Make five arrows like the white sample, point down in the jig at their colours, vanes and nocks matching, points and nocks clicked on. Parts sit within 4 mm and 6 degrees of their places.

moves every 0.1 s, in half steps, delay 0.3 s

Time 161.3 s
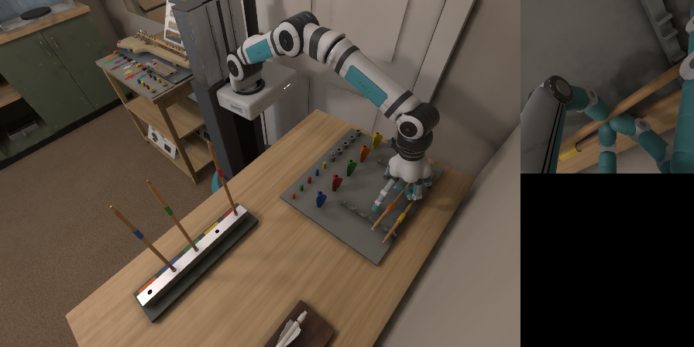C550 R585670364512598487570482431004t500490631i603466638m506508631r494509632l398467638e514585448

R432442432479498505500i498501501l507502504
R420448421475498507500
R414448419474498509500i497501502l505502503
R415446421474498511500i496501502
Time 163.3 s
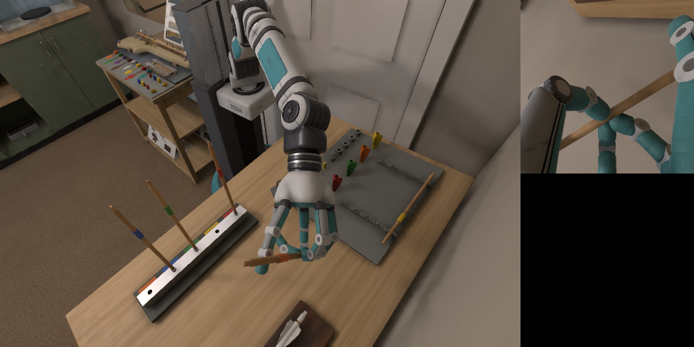C550 R497608289490547412593474475004t500490631i589471645m505508631r494509632l410471645e480571443

R396432461470486524500
R392430468470484524500
R390432477472484526500
R387432483472484526500
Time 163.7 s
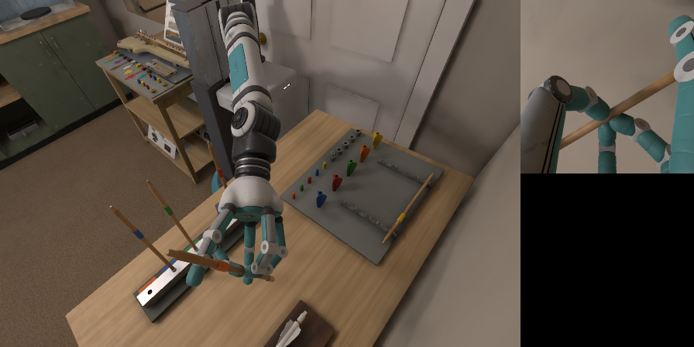C550 R475594278492526404599487489004t500490631i589471645m505508631r494508632l410471645e471572440

R385436494475482526500
R381444504477482523500
R378458514480484520500
R378474523484484518500
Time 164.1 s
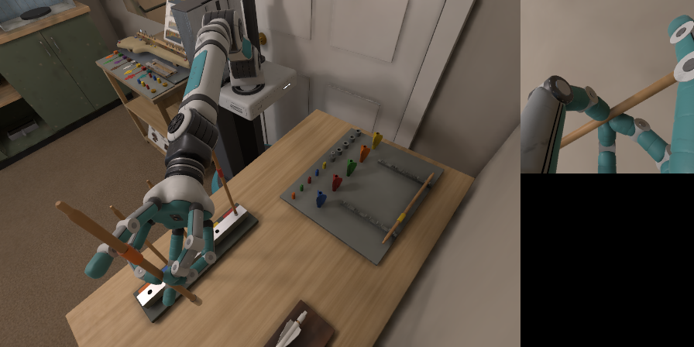C550 R451580274502506400600506502004t500490631i589471645m505508631r494508632l410471645e459575438

R380496533488482513500
R386524538492480509500
R401552543499478504500
R416574546504474498500t500514488m494488489
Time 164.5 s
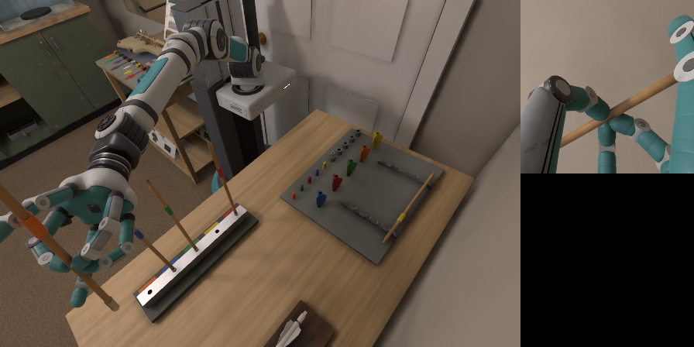C550 R425574278515495401597520513004t500490631i589471645m505508631r494508632l410471645e445579438

R436590550507472493500
R452604554509472490500
R468608557511470488500
R478610558513470485500
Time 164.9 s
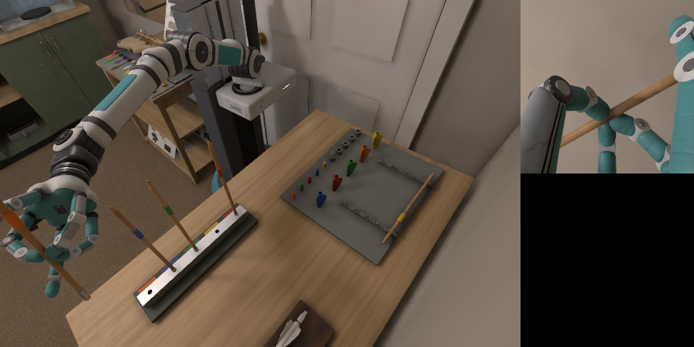C550 R407590288532497405593519531004t500490631i589471645m505508631r494508632l410471645e432585438

R492602549512472484500
R505586537509476487500
R516566512506482490500
R524548492504490496500
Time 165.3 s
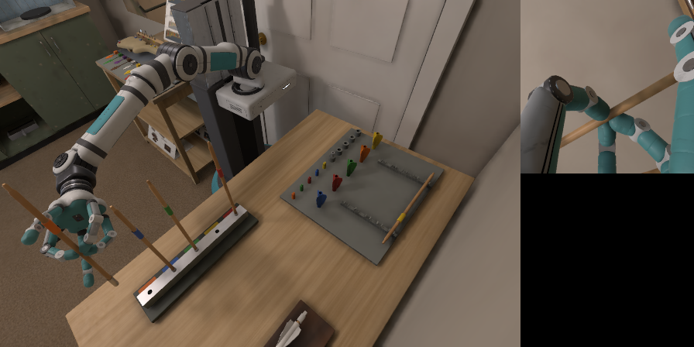C550 R402613299551500414586506551004t500490631i589471645m505508631r494508632l410471645e423593438

R527536479503494497500
R523524477
R515516484500500500500
R507508493
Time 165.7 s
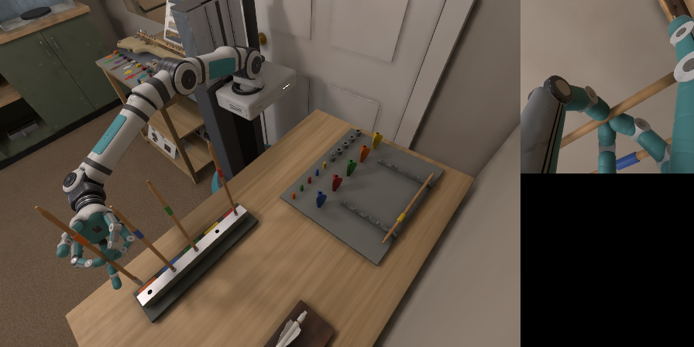C550 R406625299559500419581500559004t500490631i589471645m505508631r494508632l410471645e422603435

R504502498
hold
hold
hold
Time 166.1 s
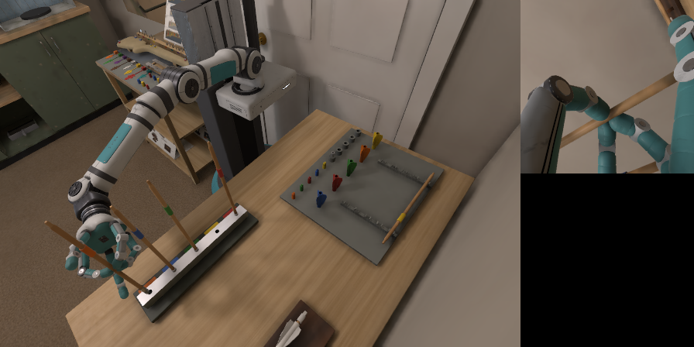C550 R408628296559500419581500559004t500490631i589471645m505508631r494508632l410471645e422607433

hold
hold
R503496505
hold
hold
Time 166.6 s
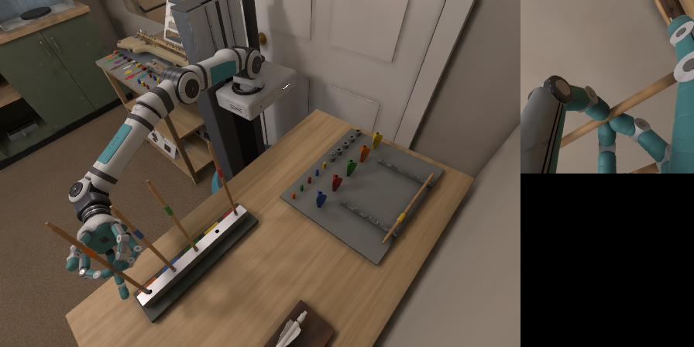C550 R408628296559500419581500559004t500490631i589471645m505508631r494508632l410471645e422607433

hold
R501498501
R501500501
R501504501500500503500
R501506501502500504500
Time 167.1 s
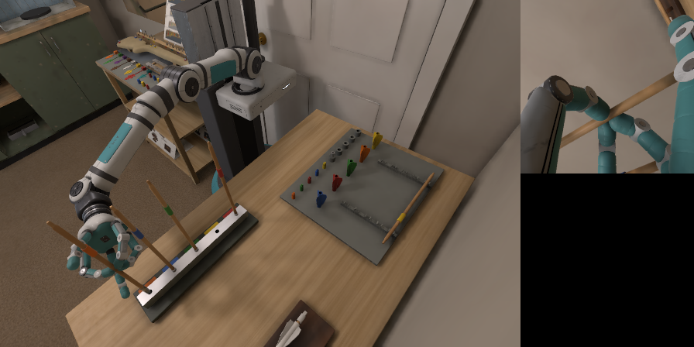C550 R408628297559500419581500559004t500490631i589471645m505508631r494508632l410471645e422606433

R500508500503500505500m494488490r508487487
R500508500
R501510501
R501508501
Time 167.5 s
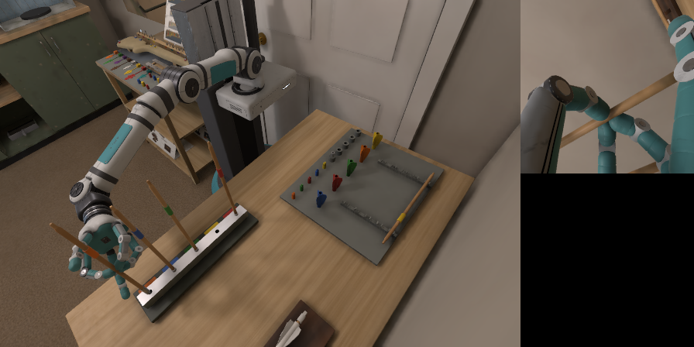C550 R408629296559502419581501559004t500490631i589471645m505508631r494508632l410471645e422607433

R500508503
R500508503
R500508503
R503508503
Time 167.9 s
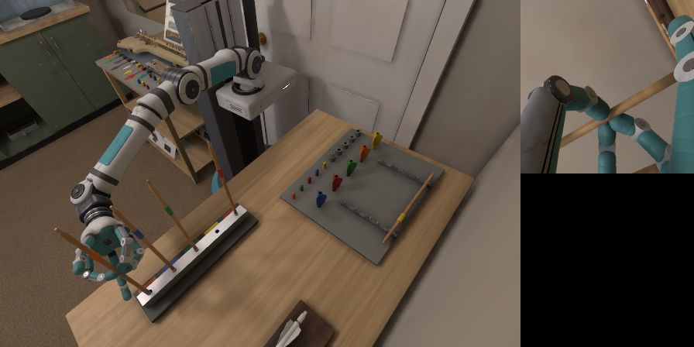C550 R408632296559503419581501559004t500490631i589471645m505508631r494508632l410471645e422608433

R503508503
R501506501
R500506503
hold
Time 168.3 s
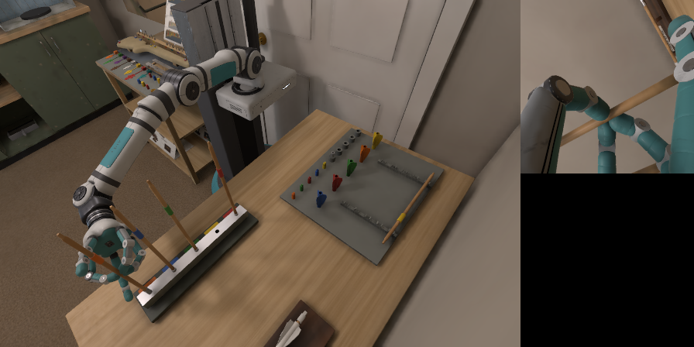C550 R408634296559503419581501559004t500490631i589471645m505508631r494508632l410471645e422609432

hold
hold
R501502501
R501506501
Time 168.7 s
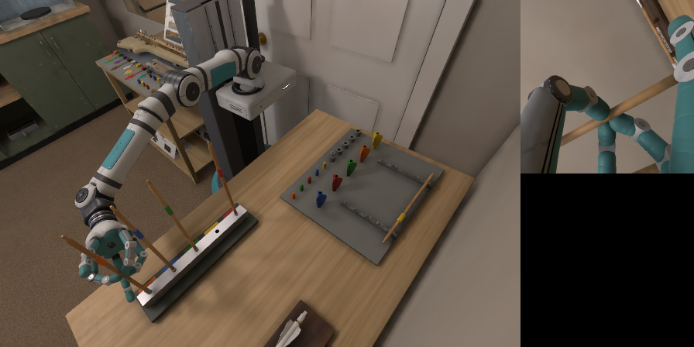C550 R408635296559503419581501559004t500490631i589471645m505508631r494508632l410471645e422609432

R503508503
R503504503t500511491m496491493r507490491
R503502503t500504497m499497498r502496497
R501500501t500499500m499500500r499500500
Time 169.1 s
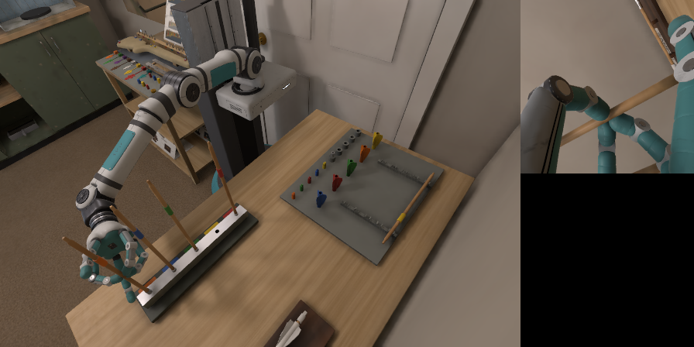C550 R408637296559503419581501559004t500490631i589471645m505508631r494508632l410471645e422610432

Rm500501500
Rt500500499r500501499
Rt500500499m501501499r500501499
Rt500498499m502502499r499502499
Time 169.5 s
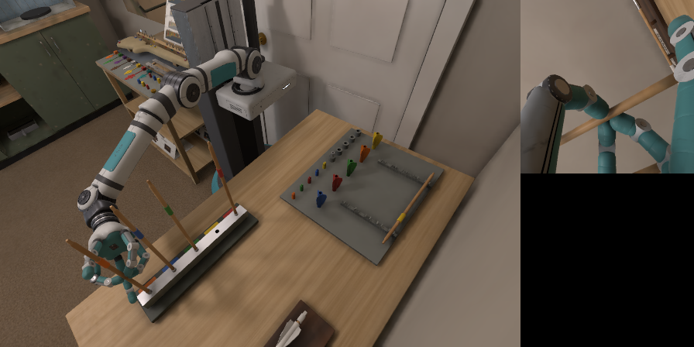C550 R409637296559503419581501559008t500488632i589471645m506509632r492509633l410471645e422610432

Rt500495500i508497496m503503500r498503500l492497496
Rt500494500i513496492m503503500r498503500l487496492
Rt500497501i516495490m502503501r498503501l487496492
Ri513496491l489496492
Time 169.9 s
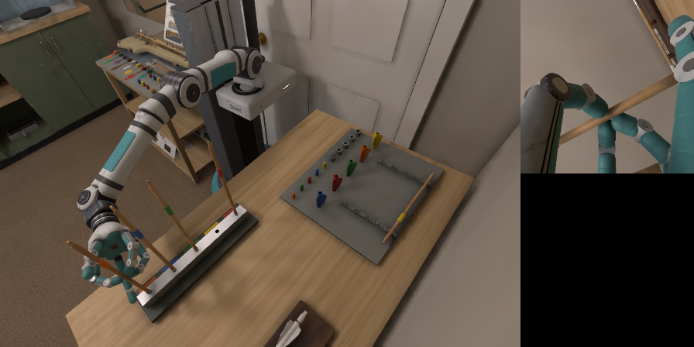C550 R409637296559503419581501559012t500486632i590471645m508511631r491511632l409471645e422610432

Ri510497493m501501501l489496491
Ri508497494l491497492
R499500504i506498495l493498494
R496500507
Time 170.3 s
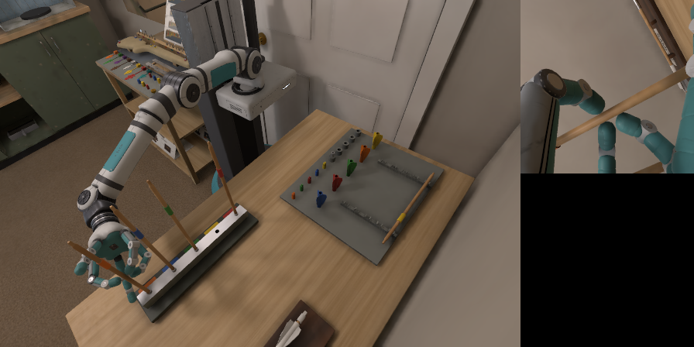C550 R409637296559503419581501559018t500483632i606466634m510514632r490514633l394466635e422610432

R491496516
R486488525
R482468529498502506500
R481444531494504510500t500498500m501501500r499502500
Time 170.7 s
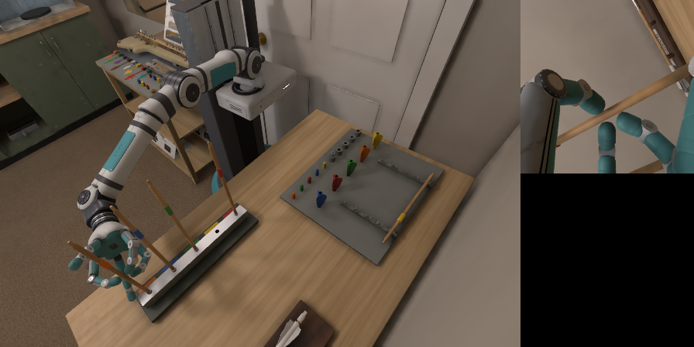C550 R407637297559503419581501559019t500483633i612464630m510514633r490514633l387464629e421609433

R486416528488506519500
R494396522485506526500
R504378517483508531500
R508372515485510532500
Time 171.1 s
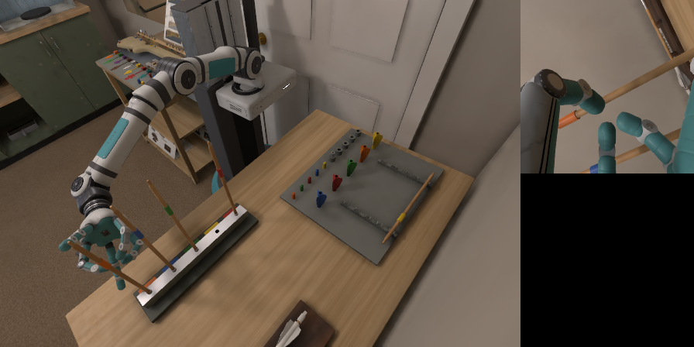C550 R403627303556504417582510556021t500481633i612464630m511514633r489515633l387464629e422596438

R521370516482512532500
R531374517482512532500
R546382514485510529500
R562390512485510526500
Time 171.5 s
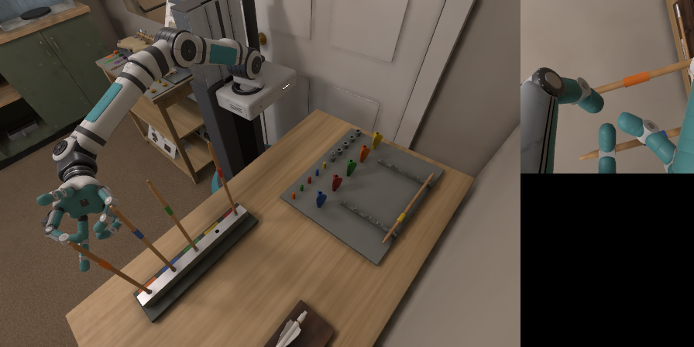C550 R405600306548505413581536547022t500481633i612464630m511515633r489516633l387464629e428578446

R583408506487510521500
R597424506491508516500
R611448502495508512500
R621468503499508504500
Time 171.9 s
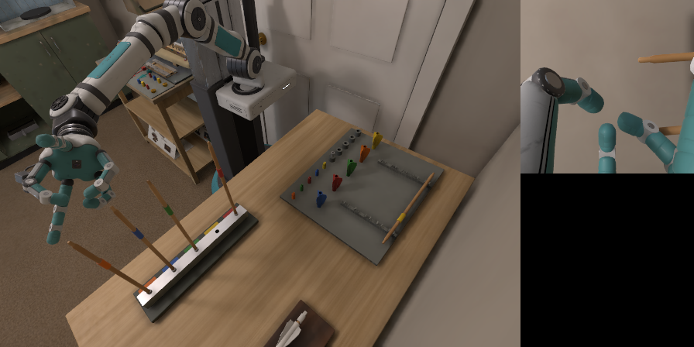C550 R418577308541504409575556535022t500481633i612464630m511515633r489516633l387464629e439564455

R626492502504508496500
R626510505509508490500
R624528511515510484500
R620536516519512479500
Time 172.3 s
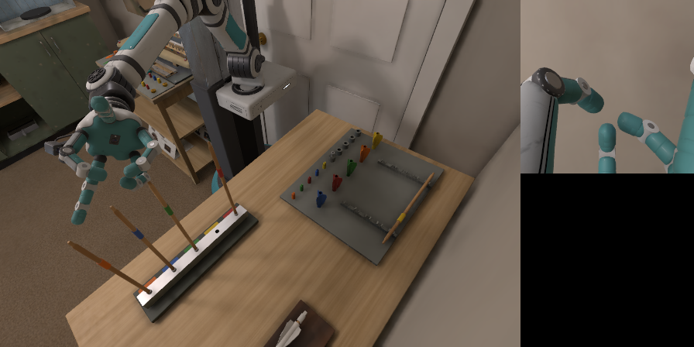C550 R443570308535504406575559530022t500481633i612464630m511515633r489516633l387464629e452555463

R609542522521512479500
R594542524520510480500
R568534520516508485500
R542522516511506491500
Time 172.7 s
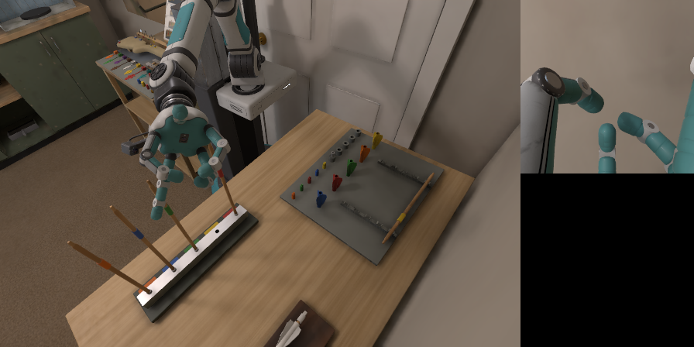C550 R468578311528512405585544530022t500481633i612464630m511515633r489516633l387464629e461551470

R519510509
R506502505
hold
hold
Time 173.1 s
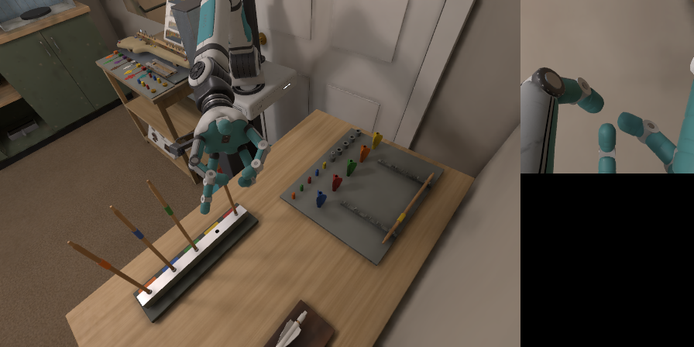C550 R479584314525518405589534529022t500481633i612464630m511515633r489516633l387464629e465549473

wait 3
R497496500
hold
R497498503
hold
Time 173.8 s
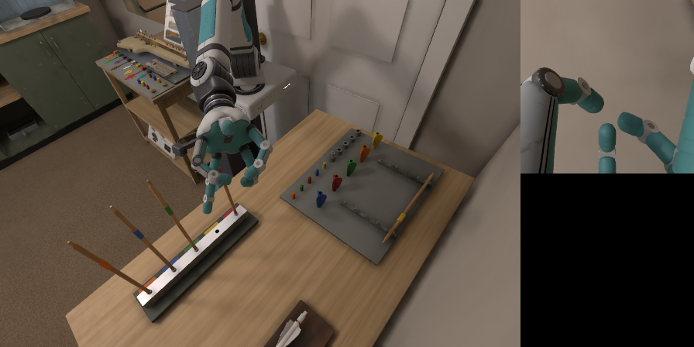C550 R479584314525518405589535530022t500481633i612464630m511515633r489516633l387464629e465549473

hold
R500492503
R500480503e500482500
R500464503e500464500
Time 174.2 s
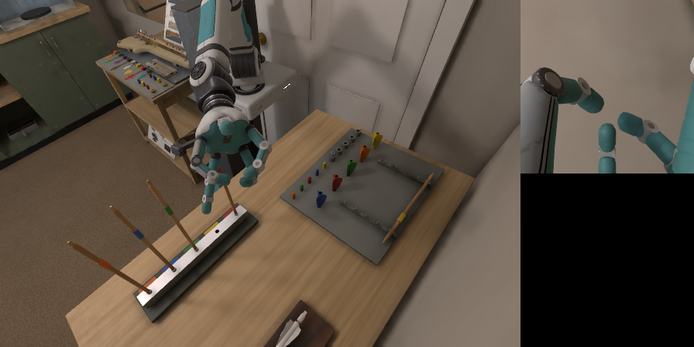C550 R478584314525518405589535530022t500481633i612464630m511515633r489516633l387464629e465549473

R499452501e500456500
R499452501e500458500
R499458501e500460500
R500474503e500468497
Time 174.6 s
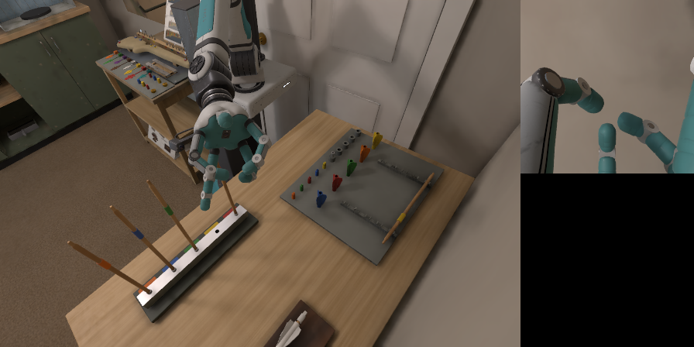C550 R478579314525518405589535530022t500481633i612464630m511515633r489516633l387464629e465543473

hold
hold
hold
hold
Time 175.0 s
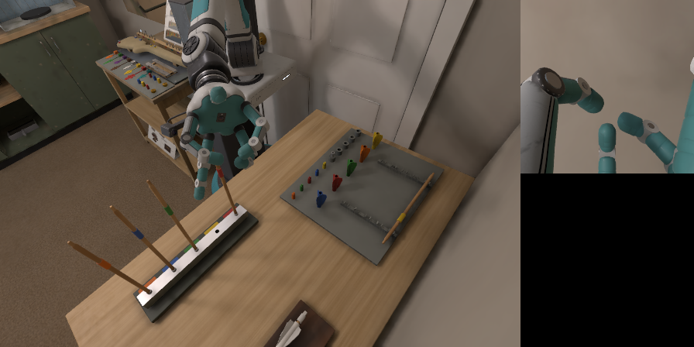C550 R478572314525518405589535530022t500481633i612464630m511515633r489516633l387464629e465537473

hold
R510502506504504496500
R523512513509508492500
R546528527516514488500
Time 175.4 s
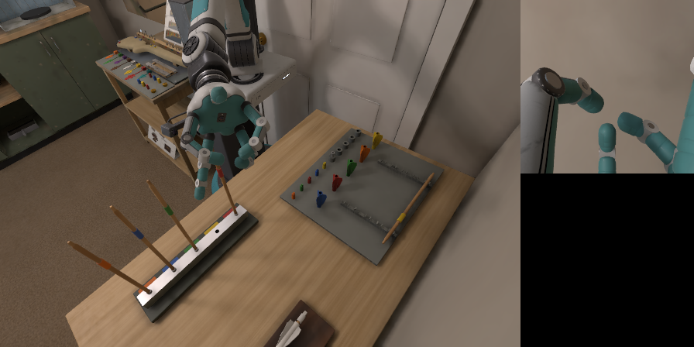C550 R478572314525518405589535530022t500481633i612464630m511515633r489516633l387464629e465537473

R562546539524518482500
R571560552531522477500
R573572562535524475500
R569580570538524475500
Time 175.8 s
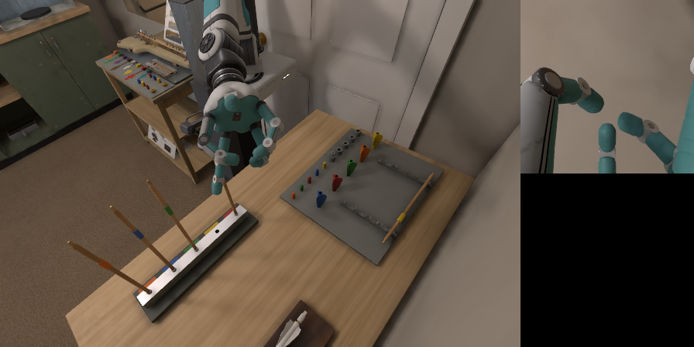C550 R487578319518527405594522524022t500481633i612464630m511515633r489516633l387464629e468536476

R562586574541524475500
R558588579541524475500
R556586579540524476500
R554582580541524478500
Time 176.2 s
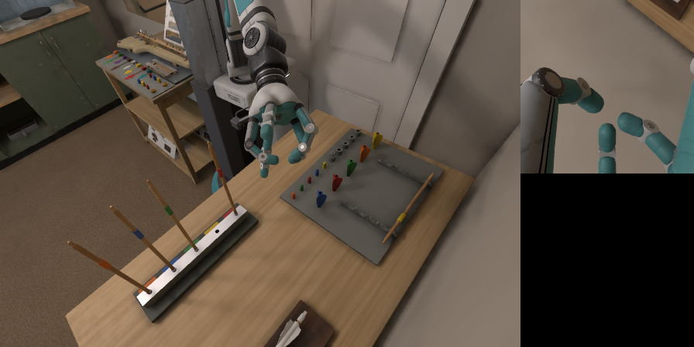C550 R501596333509550414600499509022t500481633i612464630m511515633r489516633l387464629e472534481

R553580582540526479500
R550578585539526481500
R547576585540524482500
R546572587540524485500
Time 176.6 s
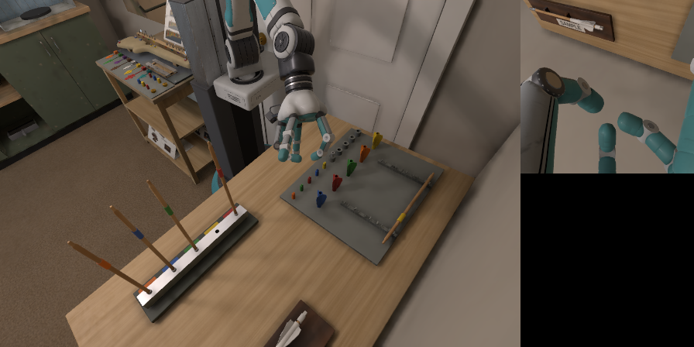C550 R513614351504572431598482488022t500481633i612464630m511515633r489516633l387464629e475534483

R548572588539524486500
R546570589539524486500
R544568590539526489500
R544566592539526492500
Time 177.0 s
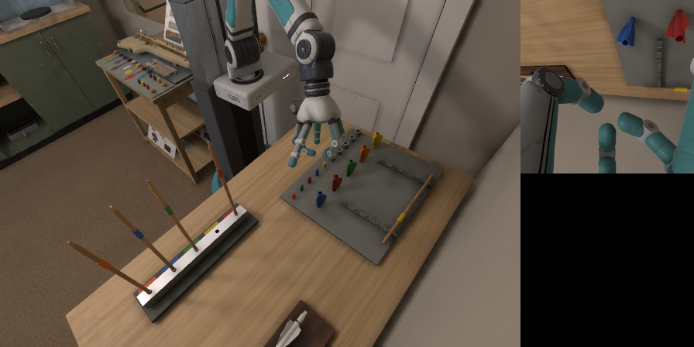C550 R524631370502588453591478464022t500481633i612464630m511515633r489516633l387464629e478535482

R544566592539524495500
R539564588537522495500
R536562583532520497500
R527556566525516499500
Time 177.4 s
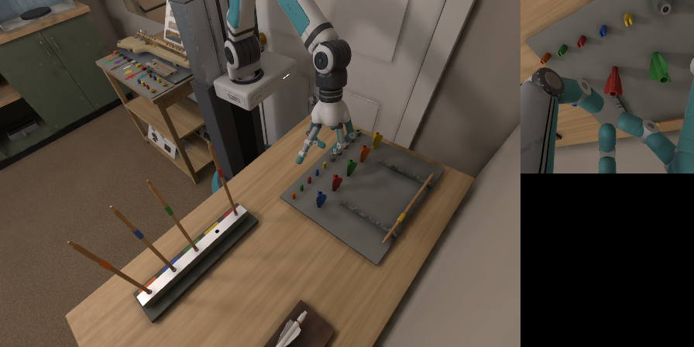C550 R534646391501598479580487442022t500481633i612464630m511515633r489516633l387464629e483537479

R515550546520512499500
R507538522511506499500
R502524507
R499510501
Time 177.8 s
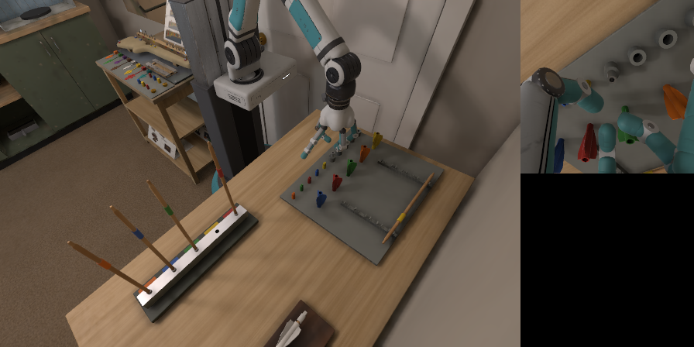C550 R540659407500600498572499431022t500481633i612464630m511515633r489516633l387464629e489539475

hold
hold
hold
hold
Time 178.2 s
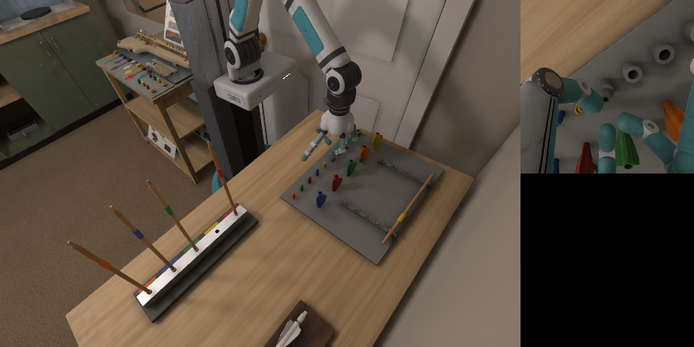C550 R540662408500600500572500430022t500481633i612464630m511515633r489516633l387464629e490540474

hold
R499500499
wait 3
R497504500
R497512500
R496522499
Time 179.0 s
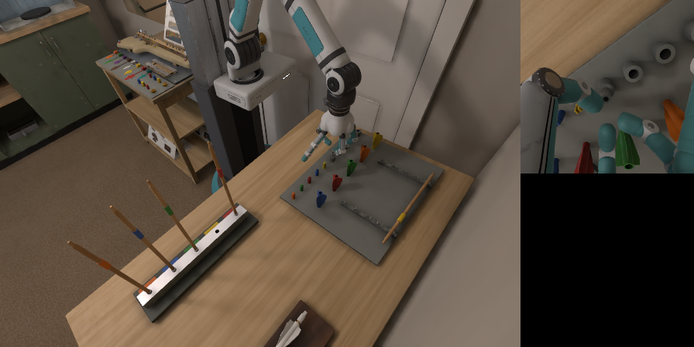C550 R540662407500600500572500430022t500481633i612464630m511515633r489516633l387464629e490541473

R497530497
R497532497
R497528500
R496518502
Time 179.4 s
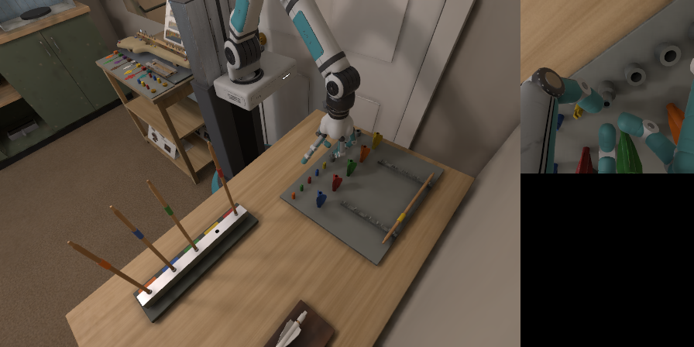C550 R540667407500600500572500430022t500481633i612464630m511515633r489516633l387464629e492542471

R499510501t500502500m499499500r501499500
Rt500505500m497496500r503496500
R500502500
Rt500505500m497496500r503496500
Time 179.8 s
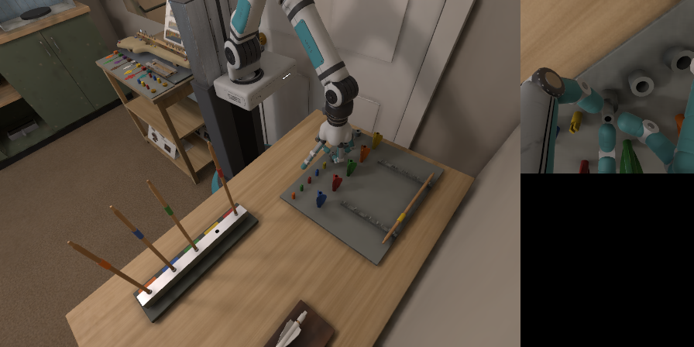C550 R540672407500600500572500430022t500481633i612464630m511515633r489516633l387464629e493543469

Rt500505500m497496500r503496500
R497498500t500505500m497496500r503496500
Rt500501500m498498500r503496500
R497496500500502500500t500501499m499499499r501499499
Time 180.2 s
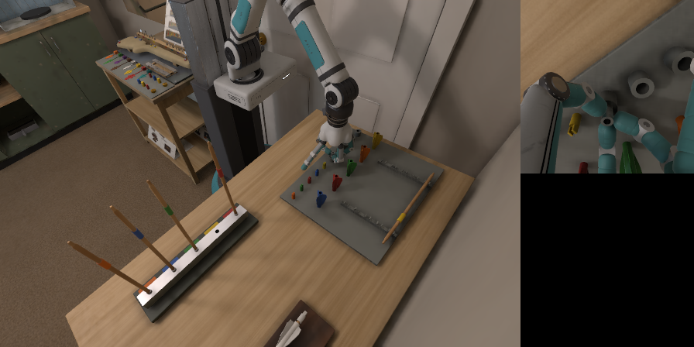C550 R540672407500600500572500430011t500487633i612464630m508511633r492511633l387464629e493544469

R499488501t500503497i498501502m498497497r502498497l502500502
R499478504t500505496i494502505m497497496r502498496l506502505
R498466517r502498497
R499460534500500503500t500504498i494502505m498497498l506502505
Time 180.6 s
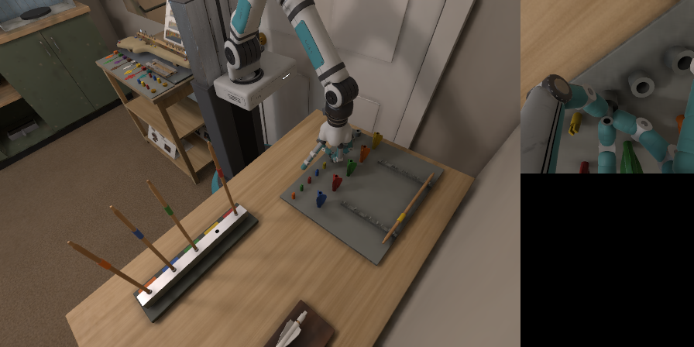C550 R540671407500600500571500430009t500487633i612464630m507510633r493510633l387464629e493543469

R500466567i494502505r501498499l506502505
R500480596i494502505l506502505
R497496615i494502504l506502504
R494510618
